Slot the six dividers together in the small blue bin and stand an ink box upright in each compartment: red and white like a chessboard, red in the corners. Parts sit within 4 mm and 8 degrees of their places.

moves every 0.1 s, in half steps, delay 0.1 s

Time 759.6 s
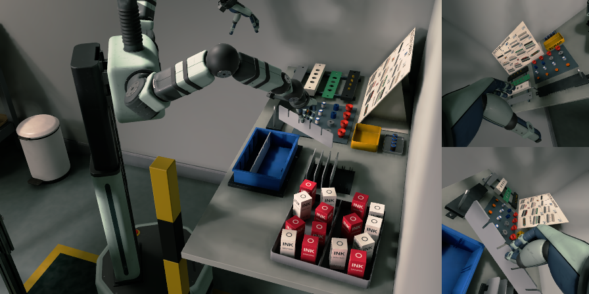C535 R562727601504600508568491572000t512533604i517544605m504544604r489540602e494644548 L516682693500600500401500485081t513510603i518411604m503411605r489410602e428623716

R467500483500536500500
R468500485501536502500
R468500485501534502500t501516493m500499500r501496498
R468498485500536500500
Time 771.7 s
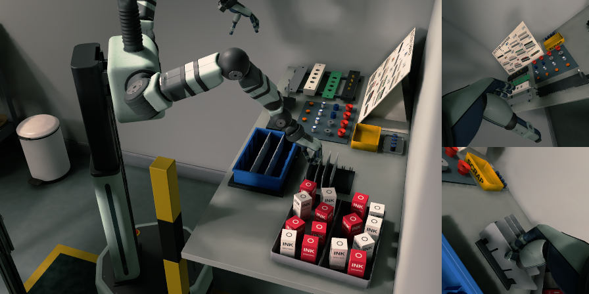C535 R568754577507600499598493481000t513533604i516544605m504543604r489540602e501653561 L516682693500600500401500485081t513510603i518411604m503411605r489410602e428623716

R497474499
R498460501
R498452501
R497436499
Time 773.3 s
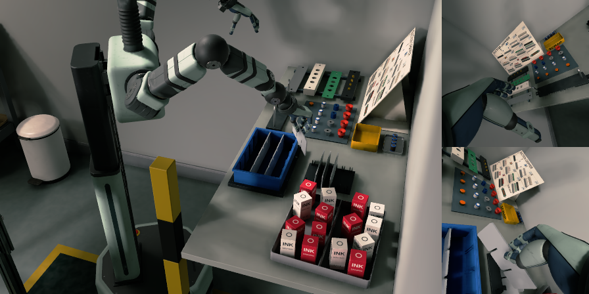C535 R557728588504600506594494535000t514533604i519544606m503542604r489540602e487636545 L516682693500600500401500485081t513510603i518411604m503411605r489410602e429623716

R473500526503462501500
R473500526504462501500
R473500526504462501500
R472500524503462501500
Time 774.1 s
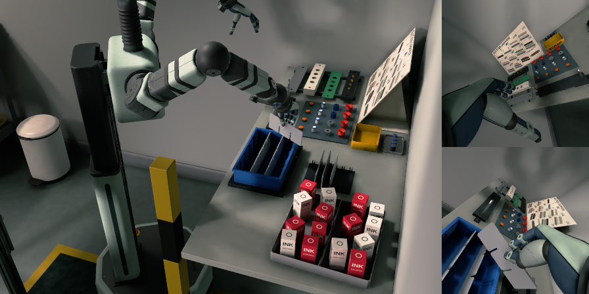C535 R546729599497599511560493580000t514533604i519544606m503542604r489540602e488639542 L516682693500600500401500485081t513510603i518411604m503411605r489410602e429623716

R473498528504462501500
R473502528504462501500
R474506525503464501500
R478516517501472502500
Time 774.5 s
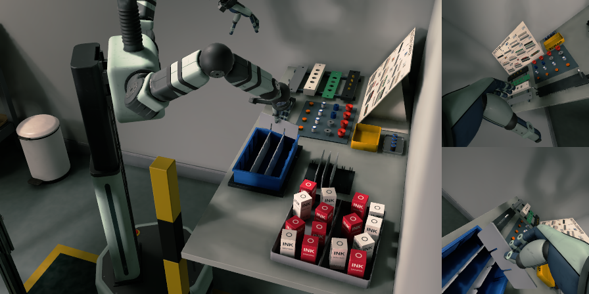C535 R541729605493599512535491593000t514533604i519544606m503542604r489540602e490641544 L516682693500600500401500485081t513510603i518411604m503411605r489410602e429623716

R489530510503484501500
R493532504
Rt498516493i497489495
R497502499
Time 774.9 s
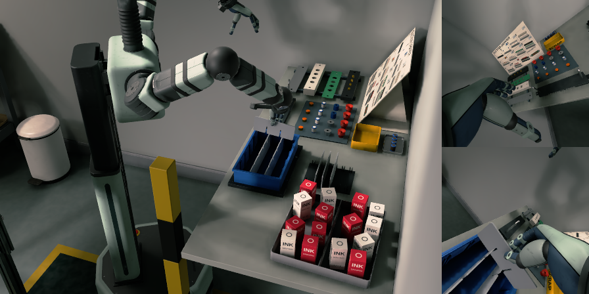C535 R538734608491599512521491597000t514533604i519544606m503542604r489540602e494645546 L516682693500600500401500485081t513510603i518411604m503411605r489410602e429623716

hold
hold
R497502499498498501500
R498506501498494501500
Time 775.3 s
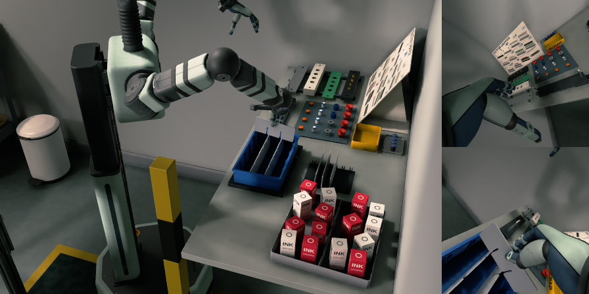C535 R538735608491599512521490597000t512533604i515544606m503543604r489539602e494645546 L516682693500600500401500485081t513510603i518411604m503411605r489410602e428623716

R498510501
R498510501500498500500
R497510499
R497510499
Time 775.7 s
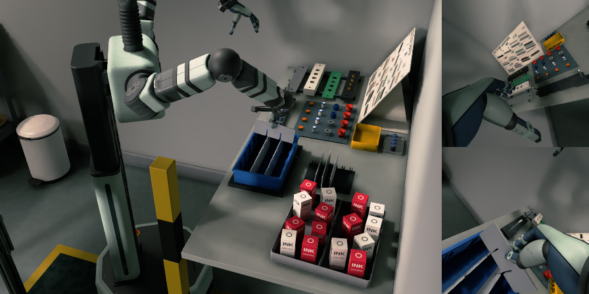C535 R538737608490599511519491598000t512533604i515544606m503543604r489539602e495647547 L516682693500600500401500485081t513510603i518411604m503411605r489410602e429623716

R499510498
R499510498
R501510497499500498500
R503510497496500495500
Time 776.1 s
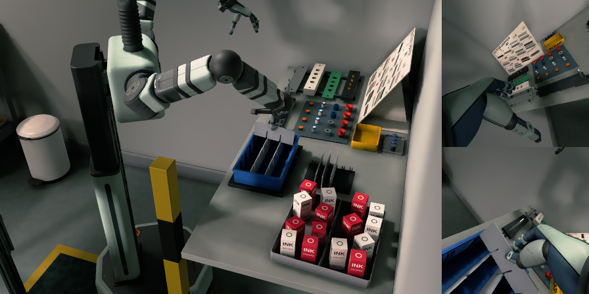C535 R538739608490599511518491598000t512533604i515545606m503543604r489539602e496648548 L516682693500600500401500485081t513510603i518411604m503411605r489410602e429623716

R503510495495500491500
R501512496497502490500t498514494m500497498r501498499
R499498498501500504500
R501494497
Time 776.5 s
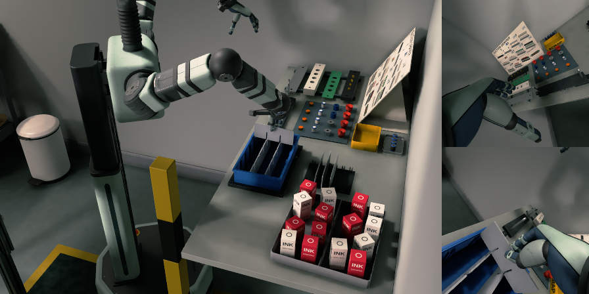C535 R538740609495599509518492598000t514534603i515545606m503543604r490539602e496647549 L515682693500600500401500485081t513510603i518411604m503411605r489410602e429623716

Rt496513495i501487495r500499499
hold
hold
hold
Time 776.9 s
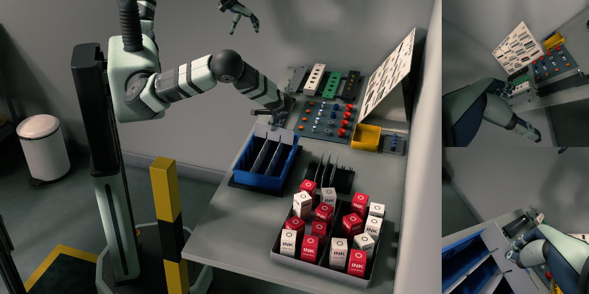C535 R538740608491599510518492598000t514534604i515545606m503543604r490539602e496648548 L516682693499600500401500485081t513510603i518411604m503411605r489410602e429623716

hold
R501486497502500499500
R501476496503498501500
R499476496506494504500
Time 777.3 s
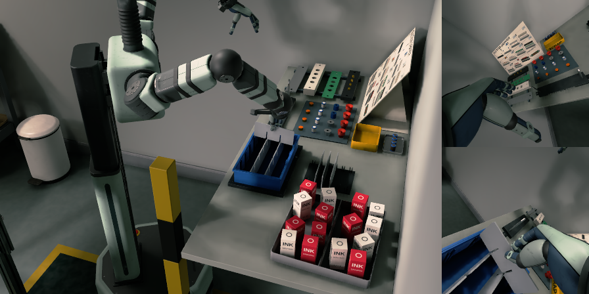C535 R538739608492599510518492598000t513534604i515545606m503543604r490540602e496647548 L516682693500600500401500485081t513510603i518411604m503411605r489410602e429623716

R500484494508492506500
R500490494510492505500t496514494r500499500
R501492496508492506500
R499494496
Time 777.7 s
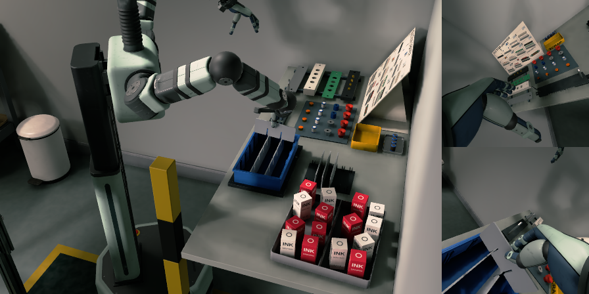C535 R538735607488598515513487598000t513534604i515545606m503543604r490540602e496649546 L516682693500600500401500485081t513510603i518411604m503411605r489410602e429623716

hold
hold
hold
hold
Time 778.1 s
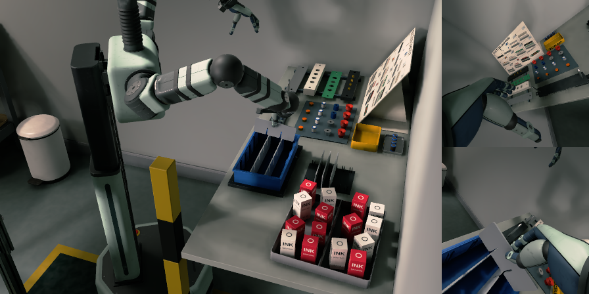C535 R538735607486598516511486598000t512534604i515545606m503543604r489541602e496650545 L516682693500600500401500485081t513510603i518411604m503411605r489410602e429623716

hold
R498502501499502498500
R496506501498508494500
R494508500496512493500
R494508500
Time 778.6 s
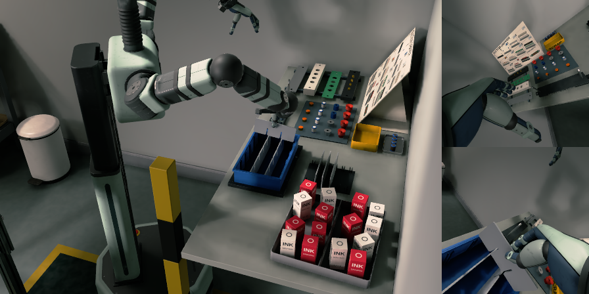C535 R538735607487598516513486598000t512534604i515545606m503543604r489541602e496649545 L516682693500600500401500485081t513510603i518411604m503411605r489410602e429623716

R498510501499502496500
R500512500
R499510498500500500500
R497510499
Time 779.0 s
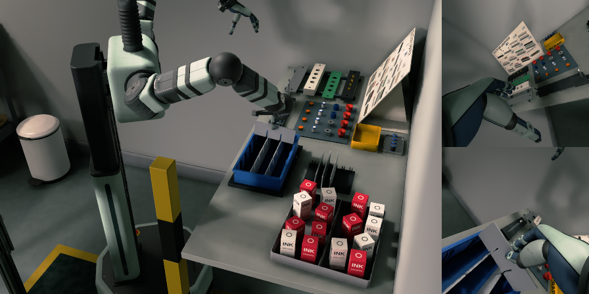C535 R538738607491599515517487598000t512534604i515545606m503543604r489541602e496649545 L516682693500600500401500485081t513510603i518411604m503411605r489410602e429623716

R497510499499500498500
R499508498499500496500t495513494i501487494m501497499
R499506498498500492500
R496506501497500490500
